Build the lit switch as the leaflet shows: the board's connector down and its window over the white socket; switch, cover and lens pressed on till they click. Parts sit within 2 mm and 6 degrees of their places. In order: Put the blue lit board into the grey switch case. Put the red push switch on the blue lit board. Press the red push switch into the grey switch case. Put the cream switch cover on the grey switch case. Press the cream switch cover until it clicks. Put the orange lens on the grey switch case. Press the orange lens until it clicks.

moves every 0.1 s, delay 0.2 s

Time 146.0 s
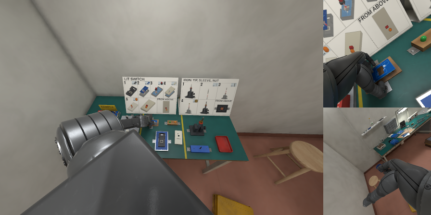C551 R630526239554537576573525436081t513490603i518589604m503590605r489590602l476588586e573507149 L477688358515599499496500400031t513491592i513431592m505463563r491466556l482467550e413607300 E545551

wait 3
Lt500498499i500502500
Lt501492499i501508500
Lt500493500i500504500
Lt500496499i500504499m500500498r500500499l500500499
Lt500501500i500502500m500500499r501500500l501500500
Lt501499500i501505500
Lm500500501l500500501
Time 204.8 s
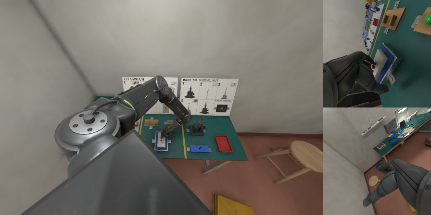C551 R630526239554537576573525436081t513490603i518589604m503590605r489590602l476588586e572507149 L506680325495587450600503496044t512498604i510420604m506463562r492466555l482467550e489582337 E545551

L497487500
Li500501500
Li497497499
L499498499
Lt501500500
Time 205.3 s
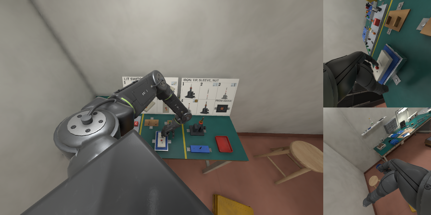C551 R630525239554537576573525436081t513490603i518589604m503590605r489590602l476588586e573507148 L506676324498587451600501497040t512498604i515427606m506463562r492466555l482467550e486578339 E545551

Li499498500
L499499500500499500500t501497500i500504500
L499497500502493500500t500491500i500510500
L499495500504486500500t500488500i500513500
L498493500506480500500t500489500i500512500e489491506
L498492501507477501500t500490500i500512500
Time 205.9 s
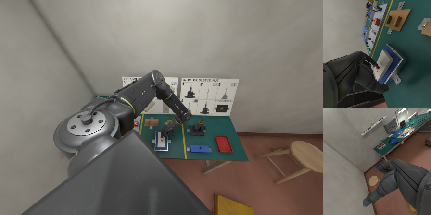C551 R630526239554538576573525436081t513490603i518589604m503590605r489590602l476588586e572507148 L506676324499587451600501498037t513495604i513428605m506463562r492466555l482467550e486578340 E545551

L499492503507476501500t500491500i500505500
L499493504507475502500t500491500i500505500
L500494504507475502500t500498499i500505499
L500495505507475503500t501484496i503520494m500500499r500500499l500500499
L501495505506475503500t500498500i500502500m500500501r500501500l500500501
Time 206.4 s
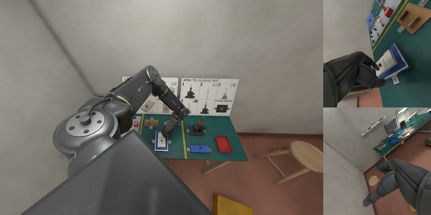C551 R630526239554537576573525436081t513490603i518589604m503590605r489590602l476588586e573507148 L506674325511591461596500528015t513480604i513442605m506463562r492466555l482467550e480574342 E545551

L501496505506475503500t501488497i501509497m499500500l500500499e482501504
L501496506506475504500t499505502i498491503m500500501l500500501e481502503
L501497506505475504500
L501497506505475505500e482504501
L501498506505475505500e484504501
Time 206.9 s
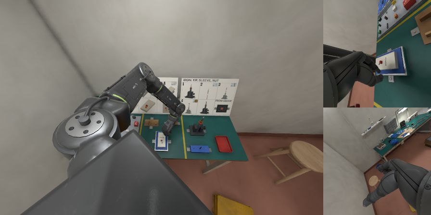C551 R630526239554538576573525436081t513490603i518589604m503590605r489590602l476588586e573507148 L507672328518595475580500560000t513470602i514453603m505463562r492467555l482467550e473573344 E545551

L501498506505475505500
L501498506504475506500i500499500
L502498506504475506500
L502498506503475506500e487504499
L503499507503475506500e488505499
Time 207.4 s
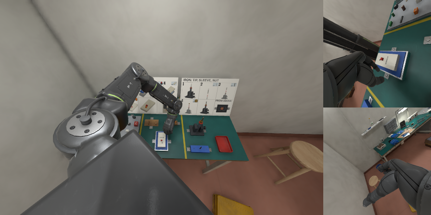C551 R630525239554537576573525436081t513490603i518589604m503590605r489590602l476588586e573507148 L508671331518598488555500584009t512476605i513446605m506463562r492467555l482467550e467573345 E545551

L502499507502475506500
L502499507502475507500
L502499507501475507500
L503499507501475507500
L503500507500475507500
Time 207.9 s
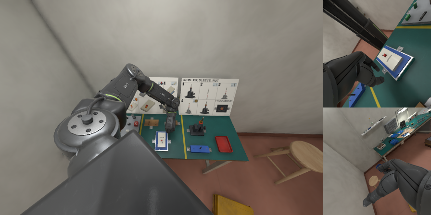C551 R630526239554538576573525436081t513490603i518589604m503590605r489590602l476588586e573507148 L509671334512599496526500597009t512476605i513446605m506463562r492467555l482467550e463574345 E545551

L503500507500475507500
L502500507500475507500
L502499508499475507500
L502499508498475507500
L502500508498476507500
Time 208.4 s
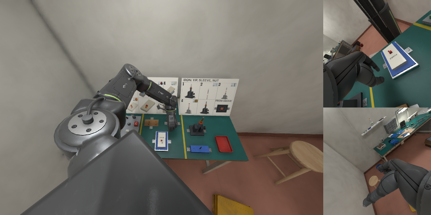C551 R630526239554538576573525436081t513490603i518589604m503590605r489590602l476588586e573507148 L510671337501600500487500599009t512476605i513446605m506463562r492467555l482467550e461574345 E545551

L502500508498475506500
L502500508497475506500
L502500508497475506500
L502500508496475506500
L502500508496475506500
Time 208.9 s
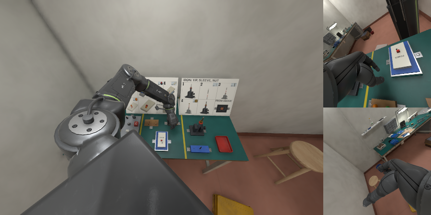C551 R630526239554538576573525436081t513490603i518589604m503590605r489590602l476588586e573507148 L511671340493600496457500590009t512476605i513446605m506463562r492467555l482467550e459575344 E545551

L502500509495475505500
L502500508495475505500
L502501509495475504500
L502501508494475504500
L501501508494475503500
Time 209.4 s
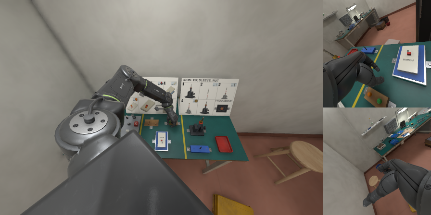C551 R630526239554538576573525436081t513490603i518589604m503590605r489590602l476588586e573507148 L512671344487598485426500568009t512476605i513446605m506463562r492467555l482467550e457576344 E545551

L501501508494475503500
L501501509494475503500
L501500509493475502500
L501501508493475502500
L500501508493475501500
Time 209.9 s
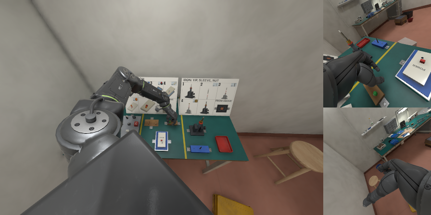C551 R630526239554538576573525436081t513490603i518589604m503590605r489590602l476588586e573507148 L513672347489596473408500538009t512476605i513446605m506463562r492467555l482467550e454577343 E545551

L500501508493475501500
L500501508493475500500
L500502508493475500500
L500502508493475499500
L500502508493475499500
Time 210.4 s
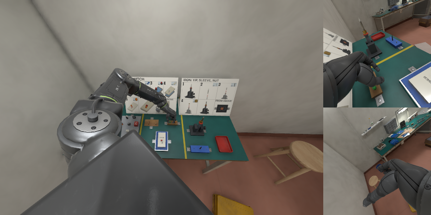C551 R630526239554538576573525436081t513490603i518589604m503590605r489590602l476588586e573507148 L513672351499592461400500504009t512476605i513446605m506463562r492467555l482467550e450578342 E545551

L500502507493475498500
L500502507494475498500
L499502507494475498500
L500502507494475497500
L499502507494475496500
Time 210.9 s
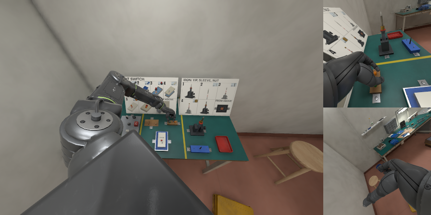C551 R630526239554538576573525436081t513490603i518589604m503590605r489590602l476588586e573507148 L514673354515588454405500469009t512476605i513446605m506463562r492467555l482467550e445580341 E545551

L499503506494475496500
L499503506494475495500
L499504505495475495500
L500504505495475495500
L500505505495475494500
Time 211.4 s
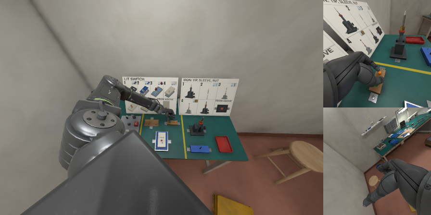C551 R630526239554538576573525436081t513490603i518589604m503590605r489590602l476588586e573507148 L515674357535582455421500439009t512476605i513446605m506463562r492467555l482467550e439584338 E545551

L500505504496475494500
L499506503496475494500
L498506503497475494500
L497508504498479495500
L496510504499484496500
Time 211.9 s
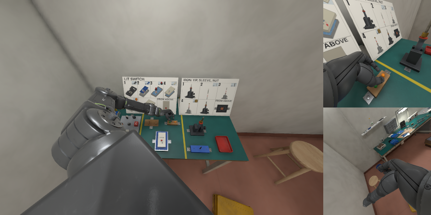C551 R630526239554538576573525436081t513490603i518589604m503590605r489590602l476588586e573507148 L516676359553577464444500417009t512476605i513446605m506463562r492467555l482467550e431593329 E545551

L497509503499490497500
hold
hold
hold
hold
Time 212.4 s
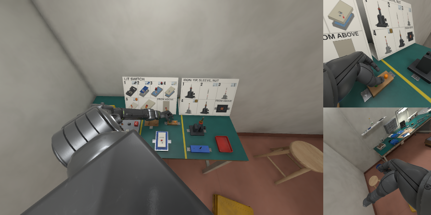C551 R630526239554538576573525436081t513490603i518589604m503590605r489590602l476588586e573506149 L516679361565572476465500406009t512476605i513446605m506463562r492467555l482467550e428604319 E545551

hold
L507503496
L513507494
L516509493
L515510494
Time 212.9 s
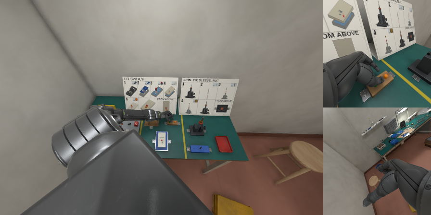C551 R630526239554537576573525436081t513490603i518589604m503590605r489590602l476588586e573507149 L517680361565572476466500406009t512476605i513446605m506463562r492467555l482467550e428605318 E545551

L509511496
L504510497
L501507499
hold
hold
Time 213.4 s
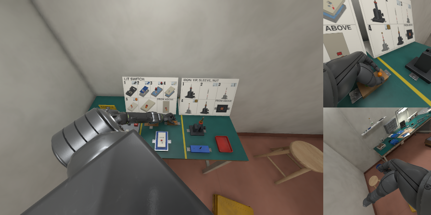C551 R630526239554538576573525436081t513490603i518589604m503590605r489590602l476588586e573506149 L521684359565572476465500406009t512476605i513446605m506463562r492467555l482467550e433610316 E545551

L500501499
hold
Lt499499500
Lt499494500i500505500
hold
Lt499494500
Lt499494500i501506500
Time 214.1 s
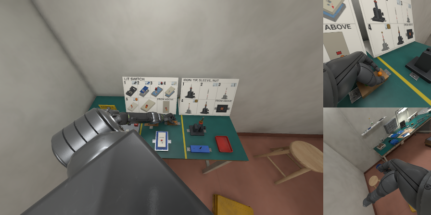C551 R630526239554537576573525436081t513490603i518589604m503590605r489590602l476588586e573506149 L522685359565572476466500406009t514476605i513446605m506463562r492467555l482467550e434610317 E545551

hold
Lt499495498i501505498l500500499
Lt499491496i501508496m500500497r500499498l500500498
Lt499490496i501509496r500500497l501500498
Lt499489496i501510497l501500498
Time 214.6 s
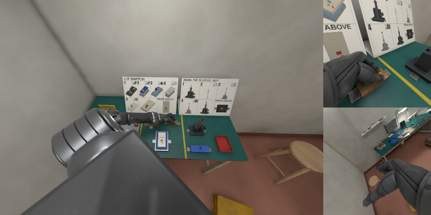C551 R630526239554537576573525436081t513490603i518589604m503590605r489590602l476588586e573506149 L522685359566572476466500406002t514471605i513450606m506463562r492467555l482467550e434610317 E545551

Lm500500497r500500498l501499498
Lr500500498
hold
L499499500t500490497m500500497r500500498l500500498
L499497500
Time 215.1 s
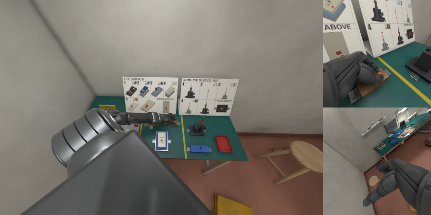C551 R630526239554537576573525436081t513490603i518589604m503590605r489590602l476588586e573506149 L522685359565572476466500406001t514470604i513451605m506463558r492466552l483466547e434610317 E545551

L499493500
L499489499t500492498i501507498m500500498r499499498l500500498
L496482498501503500500t500494499i501505499m500500499r499499499l500499499
L491473496501508500500m500500501
L479469492500515500500i501506498r500499501l500500501
L463471486500520500500t500493498i501508497
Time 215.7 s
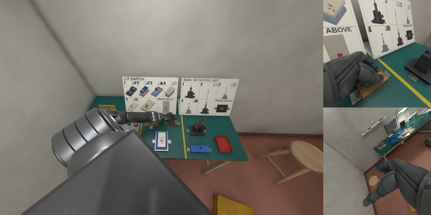C551 R630526239554538576573525436081t513490603i518589604m503590605r489590602l476588586e573506148 L521682359565572476465500406001t513471605i513450606m506463554r492466549l482466544e432609317 E545551

L448477481499523500500t501492497
L440483474499525500500t501491497i501509497m500500499r500499499l500500499
L443487465498526500500t501490497
L452489454498526500500i502510497m500500498r500499498
L467490444498527500500l500499499
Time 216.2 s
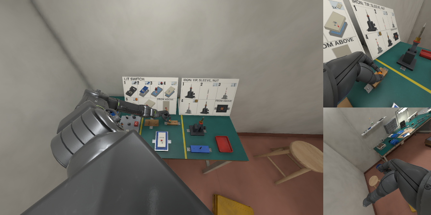C551 R630526239554537576573525436081t513490603i518589604m503590605r489590602l476588586e573506148 L508672353557572461443502418001t513470605i513450606m506463556r492465550l482466545e423589327 E545551

L484491437499527500500m500499498
L497495435499526500500
L505501436499525500500
L506510447499522500500
L505518461499517500500
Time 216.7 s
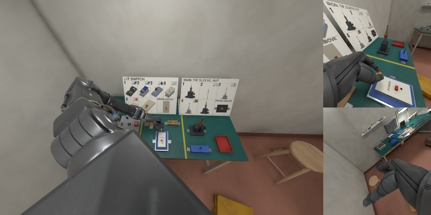C551 R630525239554537576573525436081t513490603i518589604m503590605r489590602l476588586e573506149 L495668332540572443418500443001t513470605i514450606m506462553r492464548l481465543e418578329 E545551

L504519476
L501514488500505500500t502492497i501509497r500500499
Lt501494498i500506498m500501501r500501500
Lt501495498i500505498m500501502r500501501l501501501
Lm499501503r500501502l501501502
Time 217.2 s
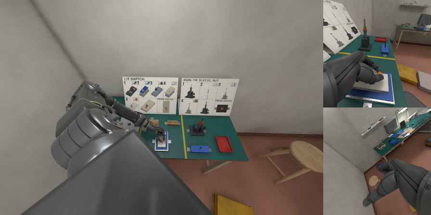C551 R630526239554538576573525436081t513490603i518589604m503590605r489590602l476588586e573506149 L497674317527572436408500462001t513470605i514450606m506462553r492464548l481465543e422584329 E545551

Lr500500502
hold
L500503499
L500507499
L499509499
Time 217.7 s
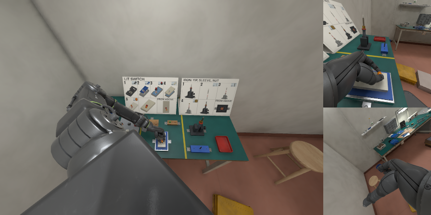C551 R630526239554538576573525436081t513490603i518589604m503590605r489590602l476588586e573506149 L497674316526572436407500462001t514471604i513450605m505463556r492465550l482466545e422584329 E545551

L499508499
L499506499
L500504499
L501502499
L502501500
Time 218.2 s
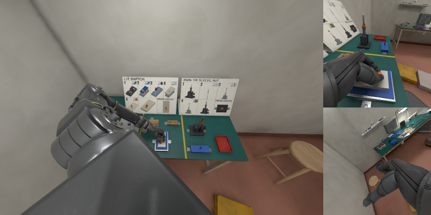C551 R630526239554538576573525436081t513490603i518589604m503590605r489590602l476588586e573506149 L497677316526572435407500462001t514471604i513450605m505463556r492465550l482466545e423586329 E545551

L502501501
L502501501
L500501500
L498501498
hold
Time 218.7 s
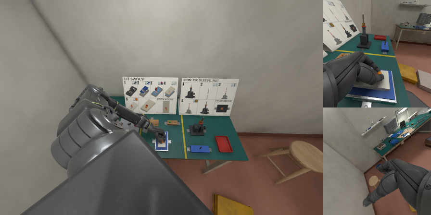C551 R630526239554538576573525436081t513490603i518589604m503590605r489590602l476588586e573506149 L497678317526572436407500462001t515471604i513450605m505463556r492465550l482466545e424587329 E545551

hold
hold
Lt500496499i501504499m500500501r500500501
Lt500499500i500501500r500500501
Lt500501500i500499500m500500499r500500499
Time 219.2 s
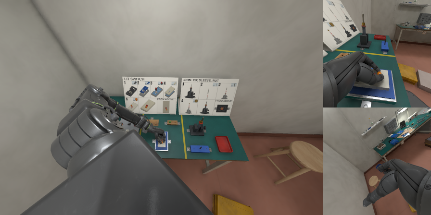C551 R630526239554538576573525436081t513490603i518589604m503590605r489590602l476588586e573506149 L497679317526572436407500462001t514471604i513450605m505463556r492465550l482466545e424588328 E545551

Lt500501500m500500499r500500499
Lt500502500i499498500
Lt500503500i499497500
Lt500505500i500495500m500500501r500500501l500500501
Lt499505500m500500502l500501502
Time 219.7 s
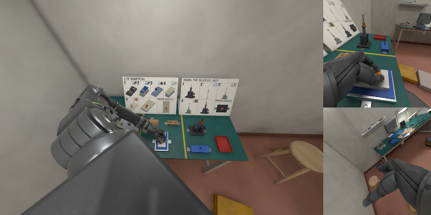C551 R630526239554538576573525436081t513490603i518589604m503590605r489590602l476588586e573506149 L497679316526572436407500462004t514472605i513449605m505463556r492465550l482466545e424588328 E545551

Li500497500r500500503
Lm500500502l500501503
L499498499m500500502
L498495499r500500502
L497491499m500500502l500500501
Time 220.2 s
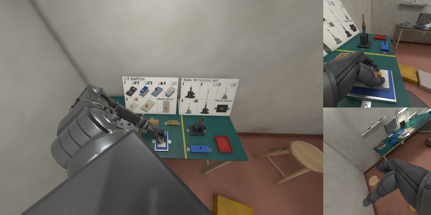C551 R630526239554538576573525436081t513490603i518589604m503590605r489590602l476588586e573506149 L497679316526572436407500462012t513478605i513444605m505463558r492465552l482467548e424588328 E545551

L495488498m500500502
L492488497r500501501
L490492496m500500502
L489496497
L491502497m500500502r500501501
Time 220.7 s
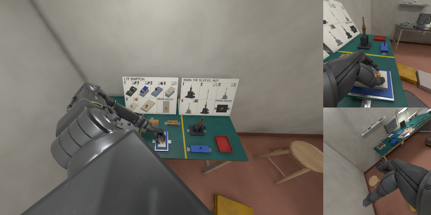C551 R630526239554538576573525436081t513490603i518589604m503590605r489590602l476588586e573506149 L495675316526572436407500462012t513478605i513444605m505463560r492465554l482467549e422585329 E545551

L495506498m500500501
L498509499
L501510499
L501510499i499499500
L500511499
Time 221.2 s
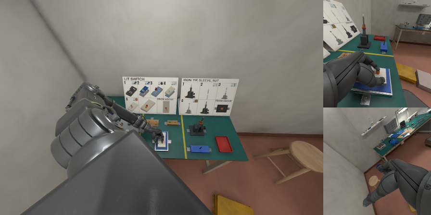C551 R630526239554537576573525436081t513490603i518589604m503590605r489590602l476588586e573506149 L493676316527572436407501462011t513478605i514445605m505464562r492467555l482467549e421584328 E545551

Li498496501
hold
L497503498i497494502
L495497498i496493502
L495492498i496492502
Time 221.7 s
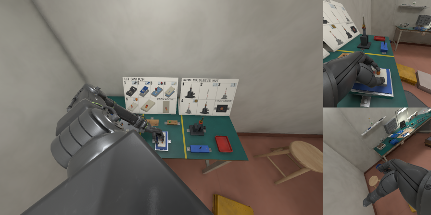C551 R630526239554537576573525436081t513490603i518589604m503590605r489590602l476588586e573507150 L494677317528571436407502462010t513478605i515447604m505464562r492467555l482467549e422586329 E545551

L497488498i496493501
L499489499
Li500501500
Li501504499
hold
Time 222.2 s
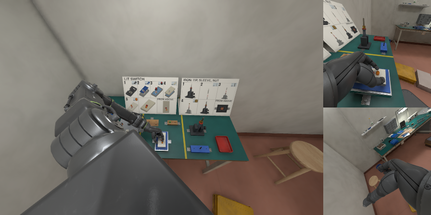C551 R630525239554538576573525436081t513490603i518589604m503590605r489590602l476588586e573506149 L493674315526572436407500462014t513478605i512439606m505463562r492467555l482467549e420582328 E545551

L499499499
hold
L498492499t499506500i500495500
L496479499t499511500i500489500
L489464498t500514500i500486500
L479452497t500511500
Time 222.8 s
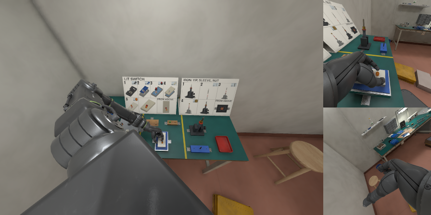C551 R630526239554538576573525436081t513490603i518589604m503590605r489590602l476588586e573506149 L492672315526572436407500462016t513481605i513441605m505463562r492467555l482467549e419581328 E545551

L469446495
L462445494
L460450494
L462457494
L470469495499501499500
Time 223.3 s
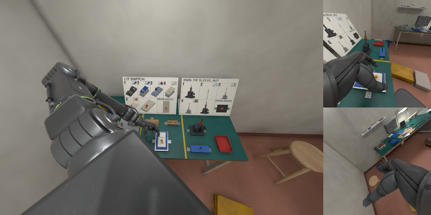C551 R630526239554537576573525436081t513490603i518589604m503590605r489590602l476588586e573506149 L483653315526572436408500462035t513493605i513429605m505463562r492467555l482467549e412563327 E545551

L482481497
L491492498
hold
hold
hold
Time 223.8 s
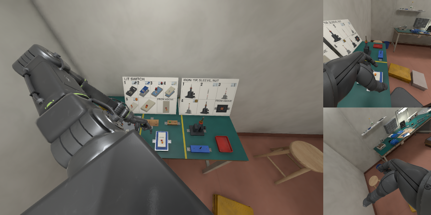C551 R630525239554537576573525436081t513490603i518589604m503590605r489590602l476588586e573506149 L474643314526572436407501463035t513494605i513429605m505463562r492467555l482467549e408548324 E545551

hold
hold
hold
hold
hold
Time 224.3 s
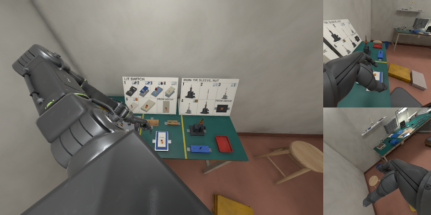C551 R630525239554537576573525436081t513490603i518589604m503590605r489590602l476588586e573506149 L473643313526572435407501463035t513494605i513429605m505463562r492467555l482467549e408548324 E545551

hold
hold
hold
hold
hold
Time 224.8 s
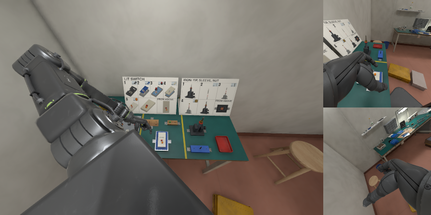C551 R630526239554537576573525436081t513490603i518589604m503590605r489590602l476588586e573506149 L473643313526572435407500463035t513494605i513429605m505463562r492467555l482467549e408548324 E545551

done
